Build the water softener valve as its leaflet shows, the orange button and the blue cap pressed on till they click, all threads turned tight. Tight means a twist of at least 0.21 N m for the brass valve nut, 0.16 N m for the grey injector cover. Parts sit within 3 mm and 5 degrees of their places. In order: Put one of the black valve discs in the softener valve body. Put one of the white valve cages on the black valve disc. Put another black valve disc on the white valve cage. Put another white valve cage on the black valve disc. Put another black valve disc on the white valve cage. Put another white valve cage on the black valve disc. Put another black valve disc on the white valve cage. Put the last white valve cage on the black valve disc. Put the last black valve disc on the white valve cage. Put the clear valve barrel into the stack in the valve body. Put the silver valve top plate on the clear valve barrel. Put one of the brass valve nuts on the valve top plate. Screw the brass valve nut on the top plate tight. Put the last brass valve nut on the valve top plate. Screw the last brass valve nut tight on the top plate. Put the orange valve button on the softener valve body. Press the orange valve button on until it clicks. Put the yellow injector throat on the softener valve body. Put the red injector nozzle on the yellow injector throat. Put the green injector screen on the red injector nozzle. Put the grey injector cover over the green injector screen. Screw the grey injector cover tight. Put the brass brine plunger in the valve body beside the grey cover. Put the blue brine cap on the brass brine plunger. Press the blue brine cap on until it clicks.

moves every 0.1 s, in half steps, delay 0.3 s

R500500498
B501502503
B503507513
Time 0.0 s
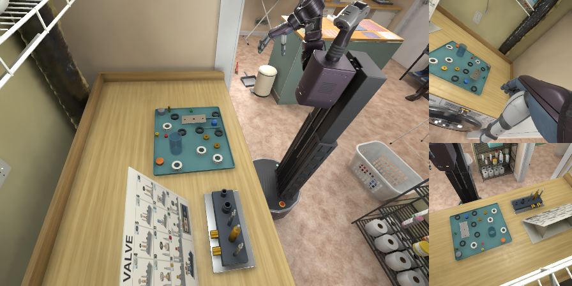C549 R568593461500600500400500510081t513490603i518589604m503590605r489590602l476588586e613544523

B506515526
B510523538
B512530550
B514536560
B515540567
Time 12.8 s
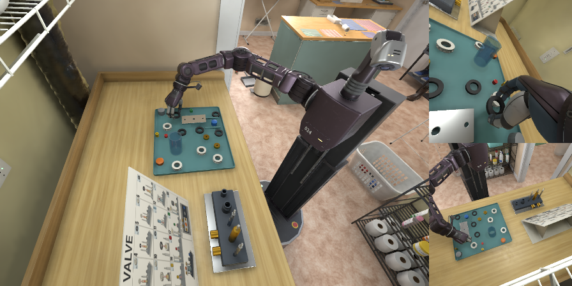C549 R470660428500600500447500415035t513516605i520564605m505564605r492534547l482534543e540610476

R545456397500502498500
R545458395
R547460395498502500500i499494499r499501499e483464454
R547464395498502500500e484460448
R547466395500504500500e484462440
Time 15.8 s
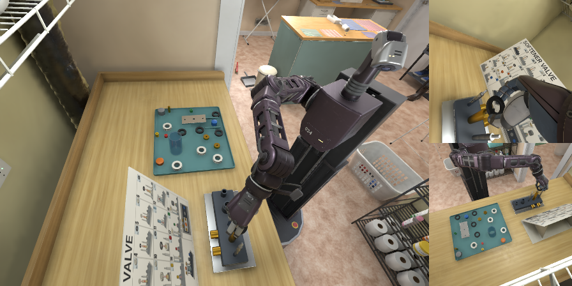C549 R528633296500600500434500425035t513516605i520564605m505564605r491536547l481535543e550589382

hold
hold
hold
R505522503e490514502
R503546506e480532502
R501552504e480540502
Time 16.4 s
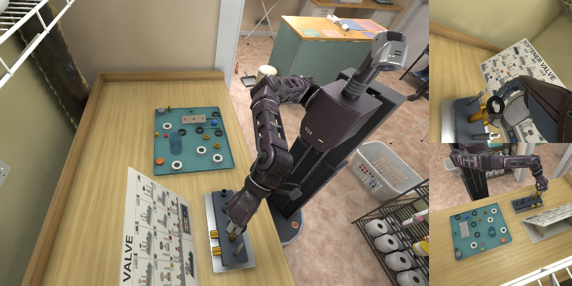C549 R528633296501600500434500425035t513516605i520564605m505564605r491536547l481535543e549589382

R500546502e484538499
R504550501
R504554501500500502500
R502550500
R502538500
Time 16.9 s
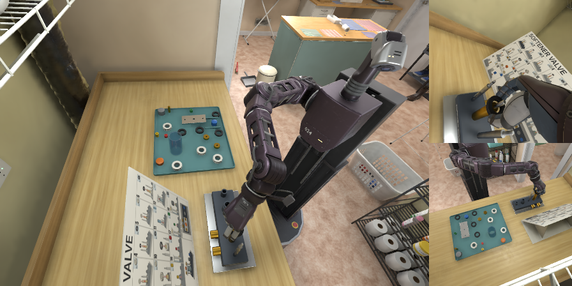C549 R528646297501600500434500425035t513516605i520564605m505564605r491536547l481536543e545598383

R502520500
hold
hold
Rt500510498i499495499m500496499
Rt500503500i500498500m500499500
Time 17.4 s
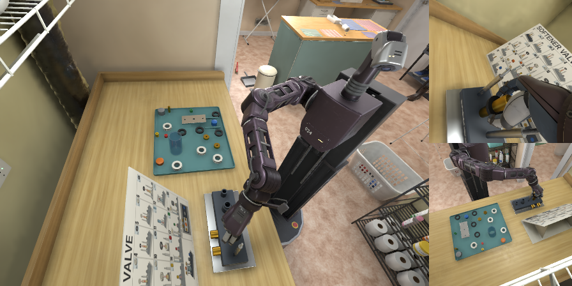C549 R528654297500600500434500425035t513516605i520564605m505564605r491536547l481535543e544602383

Rt500499500i500501500m500501500
Rt500497500i500503500m500503500
Rt500495500i500505500m500505500
Rt500492500i500507500m500507500r500499503l501498502
Rt500494500i500505500m500504500l501497503
Rt500497500i500502500r500498506l500499503
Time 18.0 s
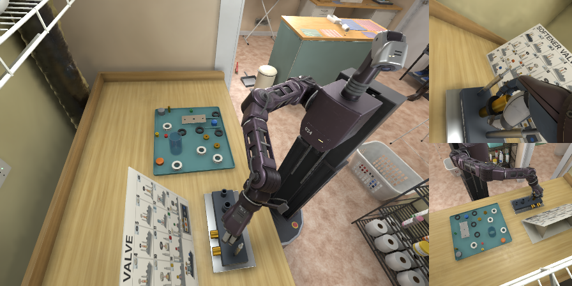C549 R528654297500600500434500425040t513513605i520566605m505566605r491536547l481536543e544602383

Rr500499503l500499502
R502498502
R502492502r500500502l500500501
R502464502l501500501
R504436499l501500501
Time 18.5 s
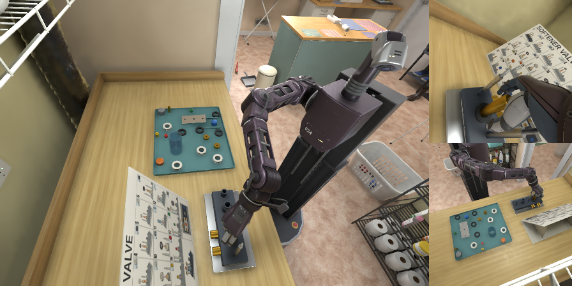C549 R528654297500600500434500425051t513507605i520571605m505571605r491534552l482533546e544602383

R504414499r500500502l501500501
R503414504l500500501
R496436519500502500500l500500501
R485464540t500499500i500501500m500501500r500500501l500500501
R468480567500504500500l500500501
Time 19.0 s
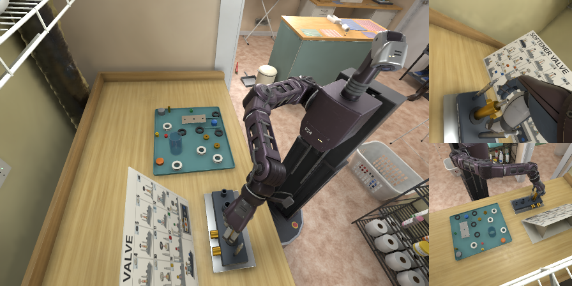C549 R528640297500600500434500425051t513507605i520571605m505571605r491534554l482533548e546595383

R458486590500506500500l500500501
R453490603500506500500
R453494603502506500500l501500501e462488595
R450496599502508498500e469490594
R448498600502508500500e473498593
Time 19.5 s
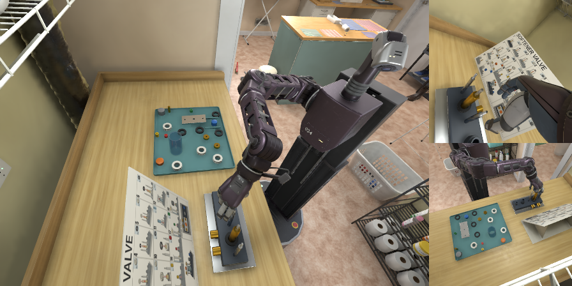C549 R521632313499600500432499427053t513507605i520572605m505572605r491534555l482533549e536591401

R446502598502508500500e478508594
R446504598500508500500e485508589
R446506596500510500500
R446508596502510500500
R445512594502512500500
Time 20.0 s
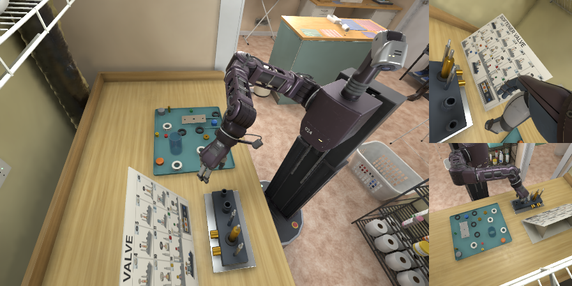C549 R507632339500600500427500432053t513506605i520572605m505572605r491534556l482533550e530591425

R443516593500512500500
R441518593500512500500e503518569
R441520593502514500500
R442524591502514502500
R442530589500514502500
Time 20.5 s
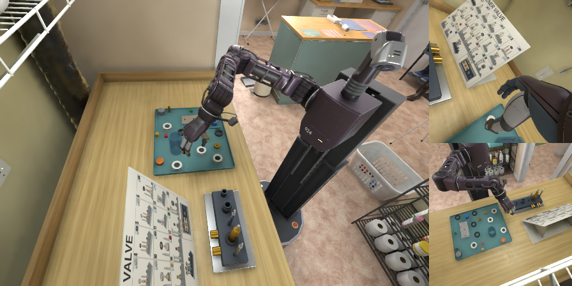C549 R492636364500600499421500439053t513506605i520572605m505572605r491534556l482533550e530596445

R442534589500516500500
R444536588500518500500e510522543
R446540586500518500500e509518533
R448542586502518502500
R449548585502518502500
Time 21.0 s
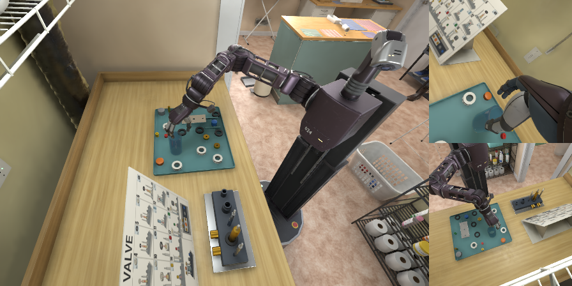C549 R476643388501600500413500450053t513506605i520572605m505572605r491534556l482533550e532602459

R453552585500518502500
R458556586500520500500
R465556582500520500500
R476546564500516500500
R488532543500510502500
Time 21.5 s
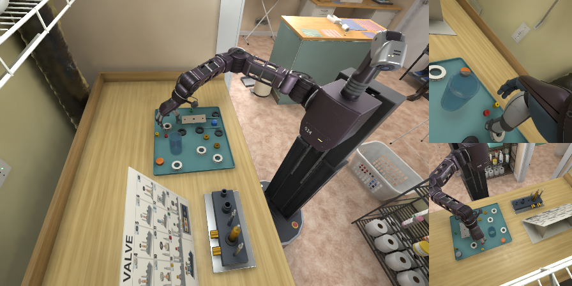C549 R462656411500600500406500465053t513506605i520572605m505572605r491534556l482533550e534609466

R496516521
hold
hold
hold
hold
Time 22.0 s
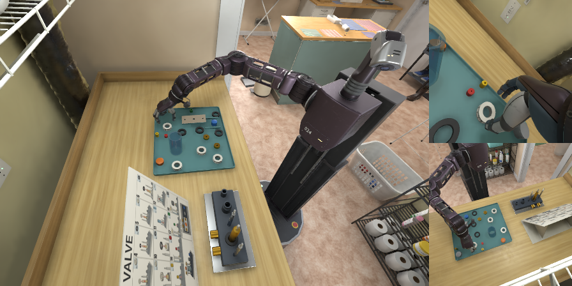C549 R457665424500600500403500475053t513506605i520572605m505572605r491534556l482533550e535613468

hold
R504498497
hold
R504498497
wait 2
R504522499
R504544499t500499500e495510493
R502550500t500504500i500497500m500497500r500500499
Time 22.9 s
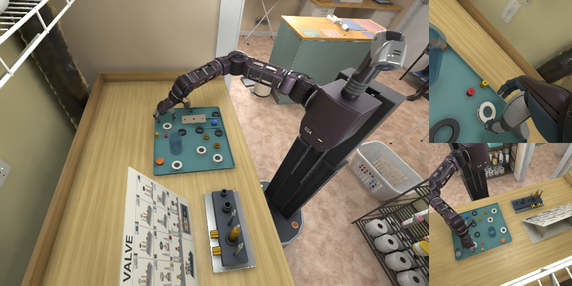C549 R457665423500600500403500475053t513506605i520572605m505572605r491534556l482533550e535612468

R502536500t500502500i500498500m500498500r501500500
R504522499t500503500i500498500m500498500
Rt500499500
Rt500500499
Rt500505500i500495500m500495500r499500500
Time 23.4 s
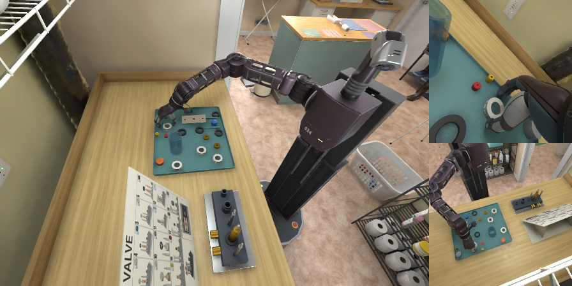C549 R457675423500600500403500475049t513508605i520570605m505570605r492534555l482533550e534615467

R502498500t500510500
Rt500505500i500495500m500495500
Rt500504500i500495500m500495500
Rt500501500i500499500m500498500
Rt500507499i500498500m500498499r500500499l500500499
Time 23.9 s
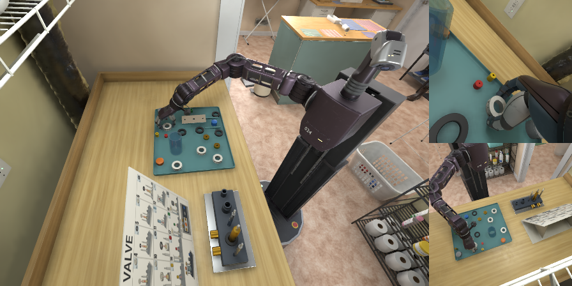C549 R457675423500600500403500475038t513515605i520565605m505566605r491534556l482533550e534615467

Rt500512498i499496500m500496499r500500497l500500498
Rt501513497i499495499
Rt501512498i499493499m500493499l501500498
Rt501512498m500492498r500500498l501500498
Rr500500498
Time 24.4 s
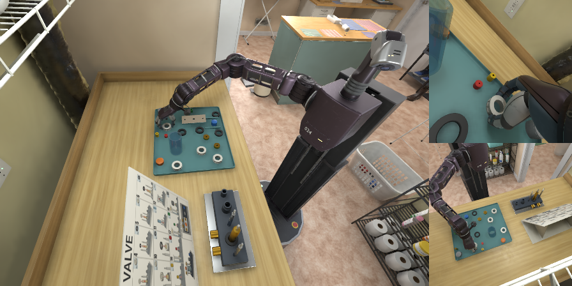C549 R457675423500600500403500475036t513516604i520564606m505565605r491534553l482533548e534615467

Rr500500498l500500498
hold
R504494499r500500498l500500498
R509474496500498500500
R521452492500494500500
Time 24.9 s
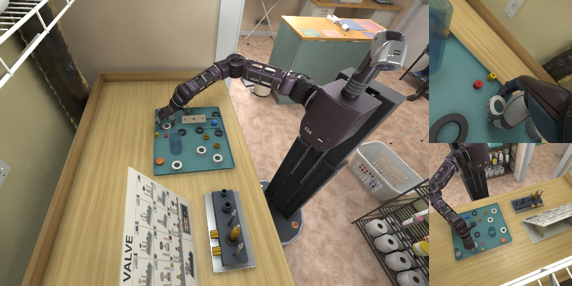C549 R457675423500600500403500475035t513516604i520563605m505564605r492533551l482533546e534615467

R545440479500490500500r500501498l500501499
R567438467500486500500
R581442454500482500500
R587448444500480500500
R587456436500480498500r500501499l500501499e508480509
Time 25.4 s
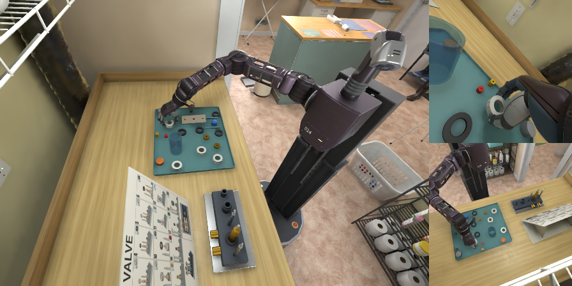C549 R465664420500600500405500468035t513516604i520563605m505564605r492534548l482534544e537612472

R584460430500482498500
R581464423502482498500
R578466418502480500500
R572468410500478500500
R566472410500480498500r500501500
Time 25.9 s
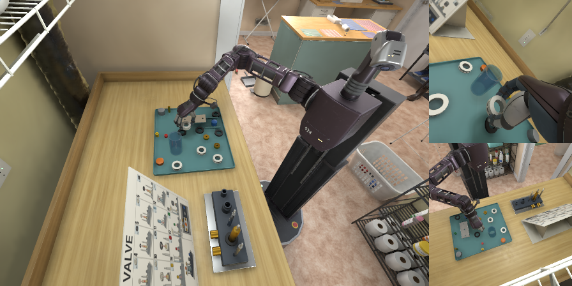C549 R486653403500600500412500453035t513516604i520563605m505564605r492535547l482535543e539608474

R561474405500480498500e477470445
R556478401500478500500
R551480398500478500500
R549484397500478500500
R549488397498478500500
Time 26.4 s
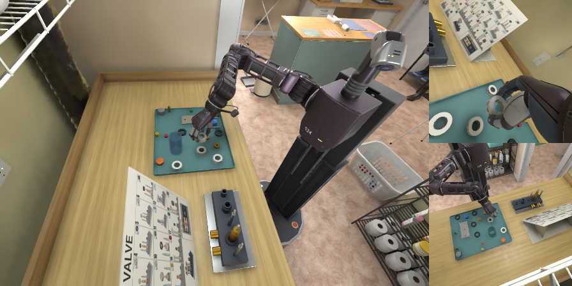C549 R503646379500600501422500437035t513516604i520563605m505564605r492536547l482535543e533601461

R548494403498480500500e487486421
R542496424498484500500e494484436
R535498448500488500500
R522500475
hold
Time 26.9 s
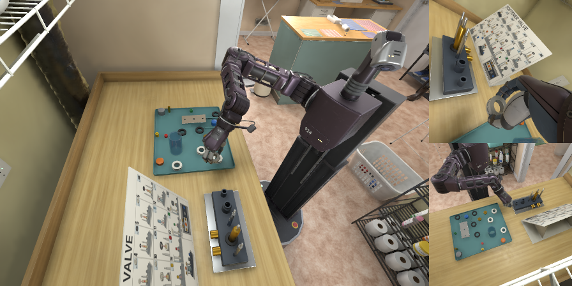C549 R514644354500600501435500424035t513516604i520563605m505564605r492536547l482535543e529597440

hold
hold
R502498500
hold
B501503497
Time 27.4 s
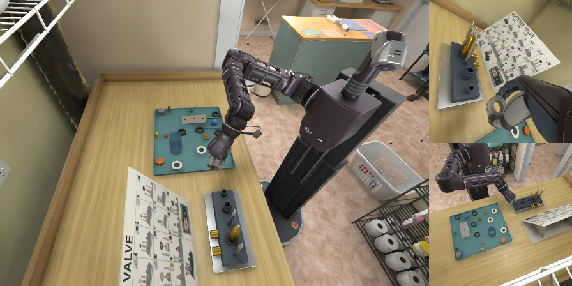C549 R516644351500600500437500423035t513516604i520563605m505564605r492536547l482535543e528596437

B503512488
B506525475
B509538463
B512548453
B515556445
B517560439
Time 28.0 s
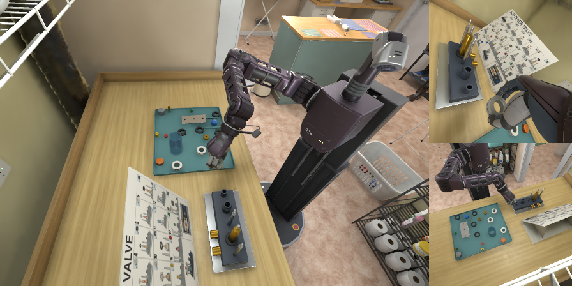C549 R516644352500600500433500426035t513516604i520563605m505564605r492536547l482535543e534596435

B517562438
B517561439
B515556444
B513549451
B510539461
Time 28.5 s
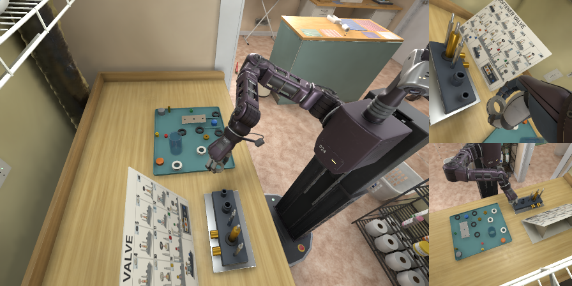C549 R515643348500600501419500442035t513516604i520563605m505564605r492536547l482535543e551596426

B507527473
B504514485
hold
hold
hold
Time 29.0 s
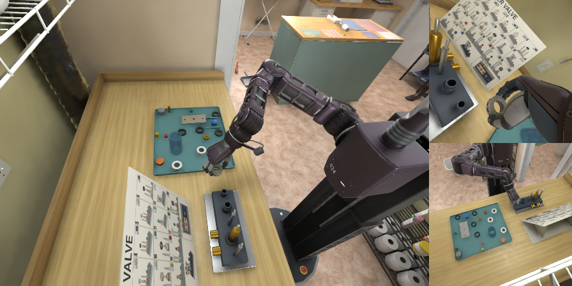C549 R514644345500600501411500454035t513516604i520563605m505564605r492536547l482535543e559596420

hold
hold
hold
hold
hold
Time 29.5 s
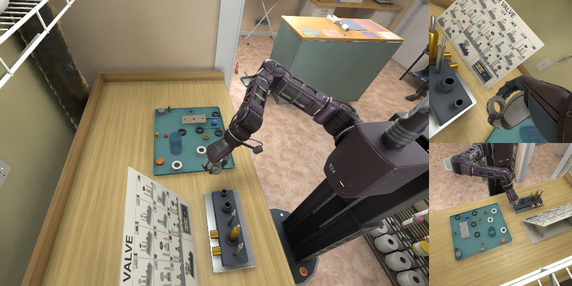C549 R514644346500600500411500454035t513516604i520563605m505564605r492536547l482535543e559596420

hold
hold
R509488474500494500500
R516476448500488500500
R524468424500482500500
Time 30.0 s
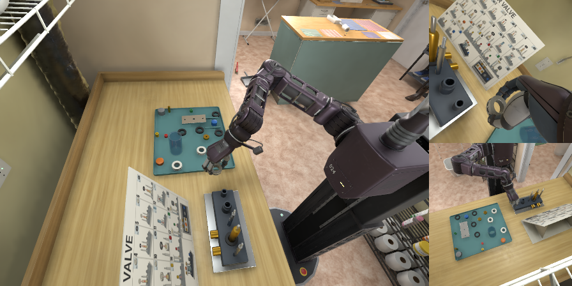C549 R514644346500600501411500454035t513516604i520563605m505564605r492536547l482535543e559596420

R525466411500480500500
R526464405500478500500e485476432
R528466405500478500500e488476429
R530470404498478500500e490482429
R532474404498480500500
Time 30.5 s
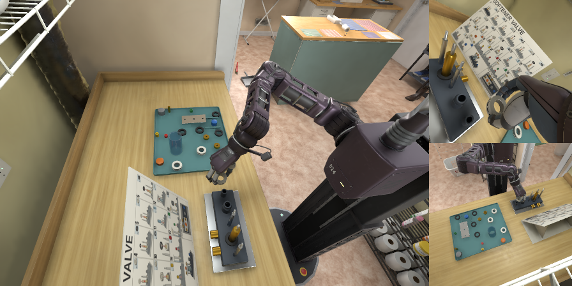C549 R518637330500600501418501443035t513516604i520563605m505564605r492536547l482535543e555592406

R533486406498482500500
R533498410500482500500
R527506429500486500500
R519508451500490502500
R511506475
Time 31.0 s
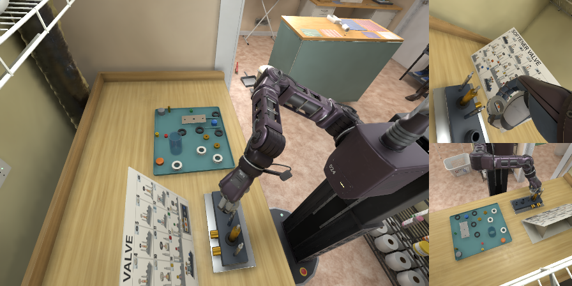C549 R525631305500600500429500429035t513516604i520563605m505564605r492536547l482535543e553589387

hold
hold
hold
hold
hold
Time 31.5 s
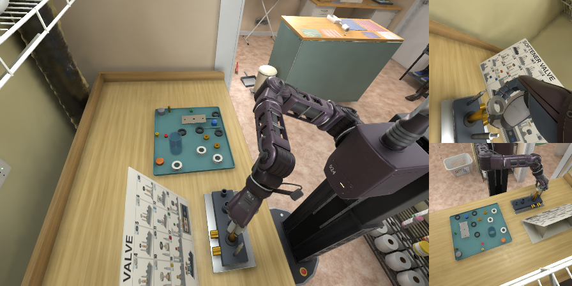C549 R528633296500600501434500425035t513516604i520563605m505564605r492536547l482535543e552590381

hold
R502500500
hold
R504500499
R504500499
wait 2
R504524499e496508503
R506546499e494516501
R504552499e494518499
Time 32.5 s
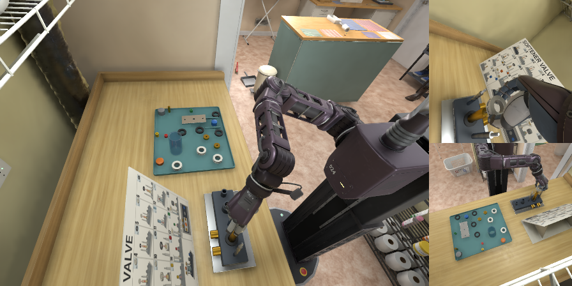C549 R528633297500600500434500425035t513516604i520563605m505564605r492536547l482535543e552590382

R504546497
R504550497
R504558497
R502552500
R502540500
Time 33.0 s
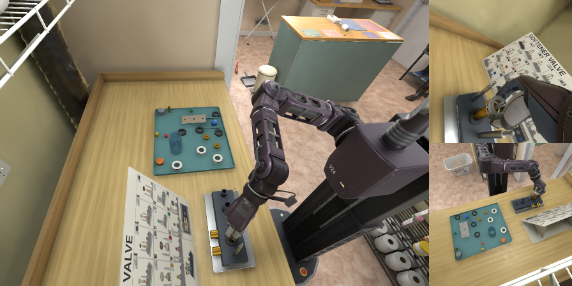C549 R529645297500600500434500425035t513516604i520563605m505564605r492536547l482535543e551595382

R502522500
hold
hold
Rt501509499i500495499m499495499
Rt500503500i500498500m500498500
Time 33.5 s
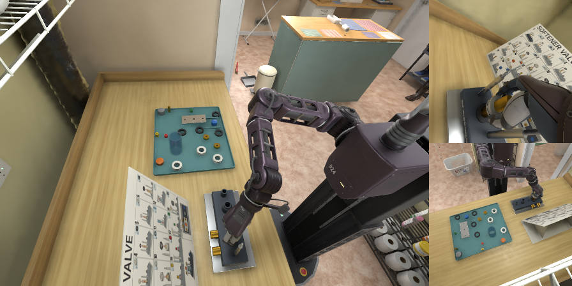C549 R529654297500600500434500425035t513516604i520563605m505564605r492536547l482535543e549600381

Rt500499500i500501500m500501500
Rt500497500i500504500m501504500
Rt500496500i500506500m500505500
Rt500493500i500508500m500507500r500500501l501498502
Ri500505500m500504500r500498505l501498503
Rt500497500r500499504l500499505
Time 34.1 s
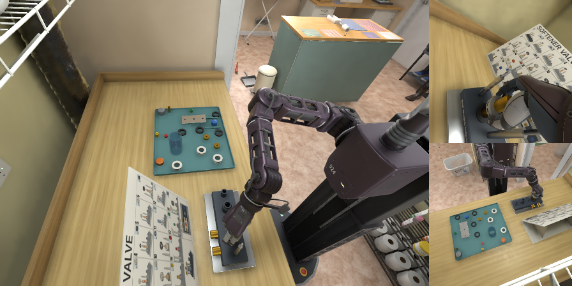C549 R529654297500600500434500425041t513513605i520566605m505567605r492536547l482535543e549600381

Rl500500503
R504498499r500500502l500500502
R504490499l500500501
R502464500r500500502l500500501
R502434500l500500501
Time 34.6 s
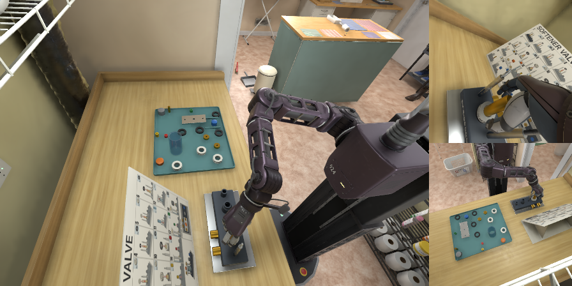C549 R529654297500600500434500425051t513508605i520571605m505571605r492535552l482533547e549600381

R502414498r500500502l500500501e513452502
R502414502l500500501e515450503
R496442519498498500500
R484478544498496500500t500499500i500501500m500501500r500499501l501500501
R472502577496496501500
